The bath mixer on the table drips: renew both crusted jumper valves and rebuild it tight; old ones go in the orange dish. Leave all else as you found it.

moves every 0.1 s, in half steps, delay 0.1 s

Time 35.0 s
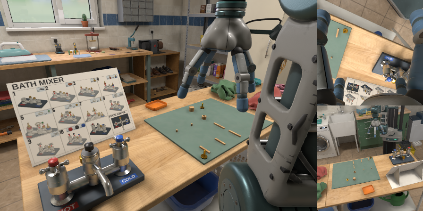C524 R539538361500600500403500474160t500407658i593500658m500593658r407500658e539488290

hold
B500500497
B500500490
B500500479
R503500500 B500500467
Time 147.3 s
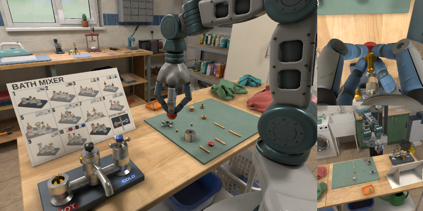C524 R509569398501600501493501400017t500482656i519500657m500518657r482500657e565489356

R391474417498450501500
R391478417498448501500
R388486417498448501500
R390492415500450500500
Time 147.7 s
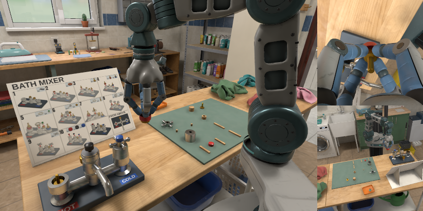C524 R486564381500600500529500404017t500482656i519500657m500518657r482500657e551490355

R388496417500450500500
R390500415500450500500
R390500418498450501500
R391500417500450503500
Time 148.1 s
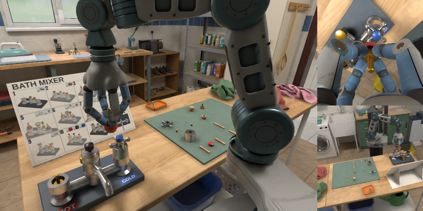C524 R463563363501600500561499421017t500482656i519500657m500518657r482500657e531494352

R393504418500450503500t500520489i468501478r533501477
R405520426501456502500
R422536440500464500500
R453556464498478501500e452532491
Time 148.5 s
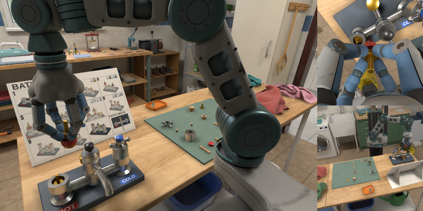C524 R442566347501600500584499446017t500482656i518500656m500518657r482500657e512500345

R478570484500490503500
R497566500
R501548502
R501526502
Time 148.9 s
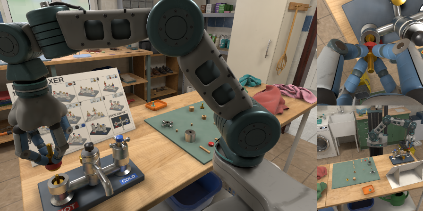C524 R437579344500600500588500452017t500482656i518500656m500518657r482500657e509504345

hold
hold
hold
Ri468501478r533501477
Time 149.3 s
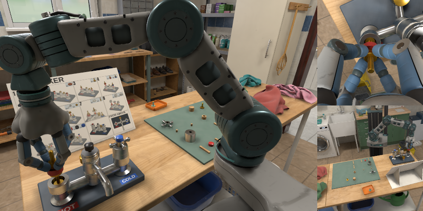C524 R438581344500600500588500452017t500482656i518500656m500518657r482500657e509504345

R500500500t500519489i468501478m500465476r533501477
R500504500i468501478r533501477
R500508500i468501478r533501477
R501510502i468501478r533501477
R501510502i468501478r533501477
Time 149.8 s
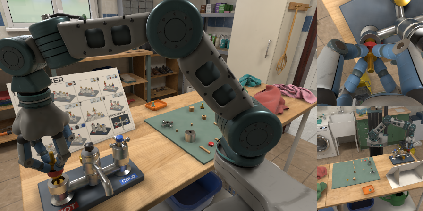C524 R438582344500600500588500452017t500482656i518500656m500518657r482500657e509504345

R500510500i468501478r533501477
R500510500i468501478r533501477
R500508500i468501478r533501477
R500508500i468501478r533501477
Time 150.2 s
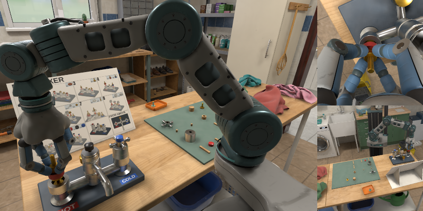C524 R438584344500600500588500452017t500482656i518500656m500518657r482500657e508505345

R500508500i468501478r533501477
R502510499i468502478r533502477
R502510499i468502478r534502477
R500508500i468502478r534502477
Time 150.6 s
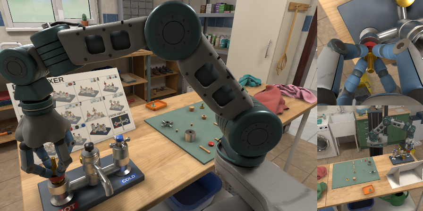C524 R438587344500600500588500452017t500482656i518500656m500518657r482500657e508505345

Ri468502478r534502477
Ri468502478r534502476
Ri468502478r534502476
Ri468502478r534502476
R500498500500502500500i468502478r534502476
R500498500500510500500i468502478r534502477
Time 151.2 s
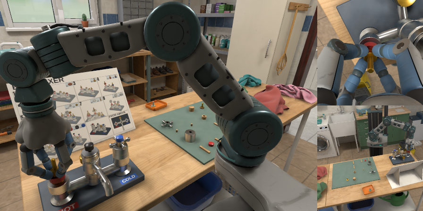C524 R438587344500600500588500452017t500482656i518500656m500518657r482500657e508505345

R500498500500522500500i468502478r534502477
R500498500501540502500i468502478r534502477
R500500500501560502500i468502478r534502477
R500500500500586500500i468502478r534502477
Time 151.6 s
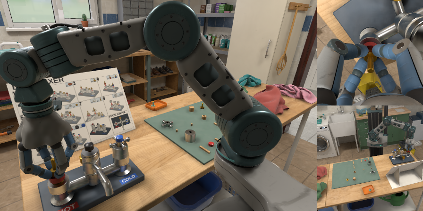C524 R438587344500600500576500435017t500482656i519500656m500518657r482500657e508505345

R500500500500608500500i468502478r534502477
R500500500500620500500i468502478r534502477
R500498500500622500500i468502478r534502477
R500500500500620500500t500519490i468502478r534502477
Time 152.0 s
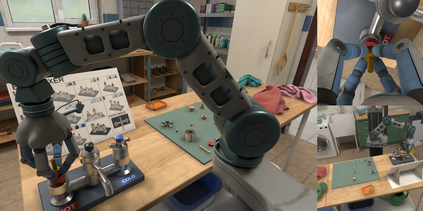C524 R438587344500600500498500400017t500482656i519500656m500518657r482500657e507504345

R500500500502620499500i468502478r534502477
R500500500502622499500i467502478r534502477
R500500500500622500500i468502478r534502476e500502500
R500500500500620500500i468502478m500466477r534502477
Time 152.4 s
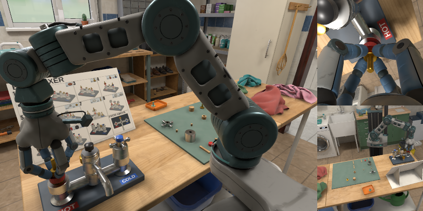C524 R438587344500600500430500429017t500482656i518500656m500518657r482500657e507503344

R500500500500620500500i468502478r534502477
R500500500500622500500t500519489i468502478r534502477
R500500500500622500500i468502478r534502477
R500500500500620500500i468502478r534502477
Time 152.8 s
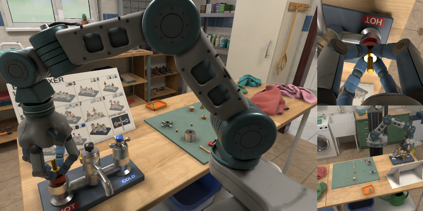C524 R438587344500600500402500518017t500482656i518500656m500518657r482500657e507502344

R500500500500620500500i468502478r534502477
R500500500500620500500i468502478r534502477
R500500500500622500500i468502478r534502477
R500500500500622500500i468502478r534502477
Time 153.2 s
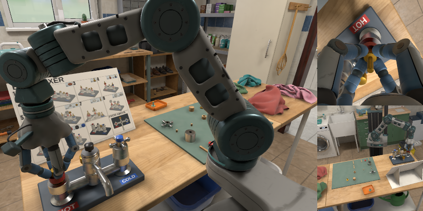C524 R438588344500600501441500580017t500482656i518500656m500518657r482500657e507501343

R498500501498620501500i468502478r534502477
R498500501498620501500i468502478r534502477e500500503
R498500501500622500500i468502478r534502477
R498500501500622500500i468502478r534502476
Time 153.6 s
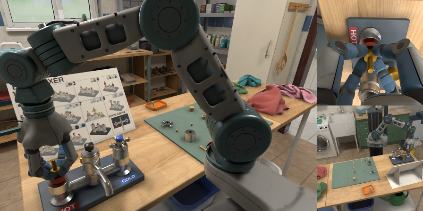C524 R438588344500600500533500594017t500482656i518500656m500518657r482500657e506500342

R498500501500618500500i468502478r534502477
R498498501501604502500i468502478r534502476
R500500500501584502500i468502478r534502476
R498500501500550500500i468502478r534502476
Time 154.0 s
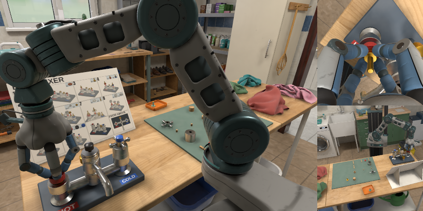C524 R438588344500600500588500547017t500482656i518500656m500518657r482500657e506499341

Ri468502478r534502477
Ri468502478r534502476
Rt500519490i468502478r534502476
Ri468502478r534502476
Rt500510495i482501490m500481490r519501490
R500500500500496503500t500500499i501500500m500501500r500500501
R500500500500488503500t500498500i502500500m500502500r498500500
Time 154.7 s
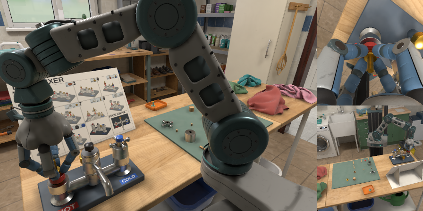C524 R438588344501600500592499540017t500482656i519500656m500518657r482500657e505499341

R498500501500474500500t500496500i504500500m500504500r496500500
R498500501500446500500r497500499
R501500502500410500500
R503500500500384500500
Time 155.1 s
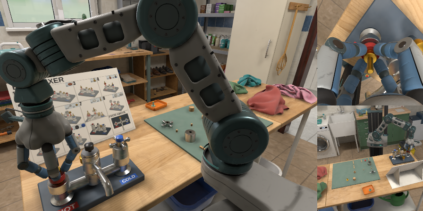C524 R437588344500600500577500564026t500478656i522500657m500523657r478500657e506499342

R501500502500376500500m500502500r498500500
R500500500500374500500t500499500i501500500
R501500502500374500500t500498501i501500501r498500500
R500500500500374500500i502500501e502510509
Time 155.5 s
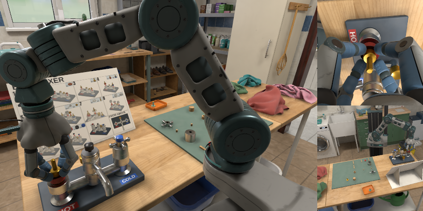C524 R438588344500600500499500600028t500477656i523500657m500524657r476500657e506500343

R500500500500376500500r499500500
R501500502500376500500t500499500
R502500499500374500500
R499500498500374500500
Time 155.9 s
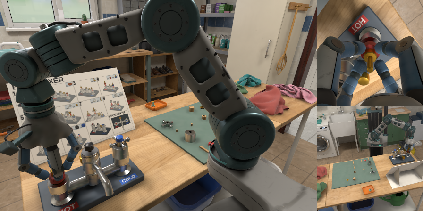C524 R438588344500600500422500562030t500475657i525500657m500525657r475500657e507502344

R500498500500376500500
R500500500500376500500
R500500500500374500500
R501500502500374500500
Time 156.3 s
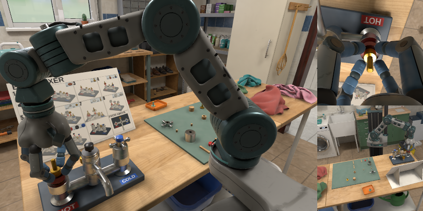C524 R438588344500600500403500477030t500475657i525500658m500525657r475500657e507502344

R500500500500374500500
R502500499500374500500
R500500500501376502500e503510503
R500498500501376502500
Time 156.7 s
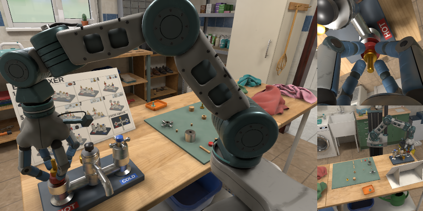C524 R438588344500600499458499409030t500475657i525500658m500525657r475500657e507503345

R502500499500374500500
R500500500500374500500
R500500500500376500500
R500498500501386502500
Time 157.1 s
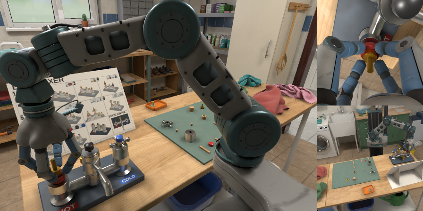C524 R438588344500600499534499406030t500475657i525500658m500525657r475500657e507504345

R500500500501402502500
R500500500500432500500
R501500502500468500500
hold
